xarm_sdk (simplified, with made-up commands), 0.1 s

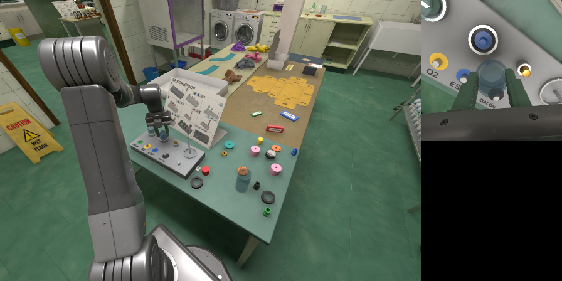R 453 -408 118, -1 1 -100, -69 -72 0, 35. Base. Head -52 45. Camera -118 -66 696, 43 -56 -71, -79 -62 0
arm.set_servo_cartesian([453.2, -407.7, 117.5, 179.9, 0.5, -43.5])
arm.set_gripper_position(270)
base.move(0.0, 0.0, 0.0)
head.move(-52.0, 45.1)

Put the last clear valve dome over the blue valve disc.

arm.set_servo_cartesian([481.7, -422.7, 109.3, 179.9, 0.1, -38.5])
arm.set_gripper_position(224)
